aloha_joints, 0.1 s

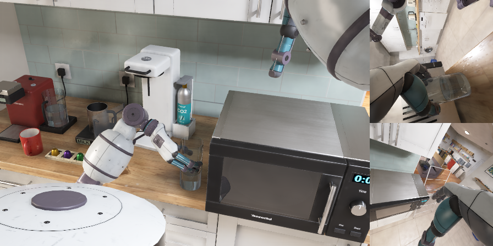R joints 164 18 -73 83 -86 109 -113, 598 61 623, 0 0 -100, 100 0 0, 119, tips 21 -14 152, 30 130 154, 6 130 155. L joints 42 44 30 107 101 -93 -111, 638 489 116, 82 -22 -53, 26 97 0, 68, tips 22 -13 153, 30 -104 155, 6 -100 154. Torso joints 391. Camera 119 -321 822, 45 74 -50, 86 -50 2
[0.727, 0.771, 0.530, 1.873, 1.756, -1.623, -1.934, 0.57, 0.022, -0.013, 0.153, 0.030, -0.104, 0.155, 0.006, -0.100, 0.154, 2.858, 0.317, -1.278, 1.452, -1.503, 1.906, -1.977, 1.00, 0.021, -0.014, 0.152, 0.030, 0.130, 0.154, 0.006, 0.130, 0.155, 0.391]

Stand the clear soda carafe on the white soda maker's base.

[0.742, 0.784, 0.527, 1.877, 1.764, -1.624, -1.915, 0.45, 0.024, -0.041, 0.149, 0.029, -0.085, 0.152, 0.006, -0.089, 0.152, 2.859, 0.318, -1.277, 1.454, -1.502, 1.907, -1.977, 1.00, 0.021, -0.014, 0.152, 0.030, 0.130, 0.154, 0.006, 0.130, 0.155, 0.391]
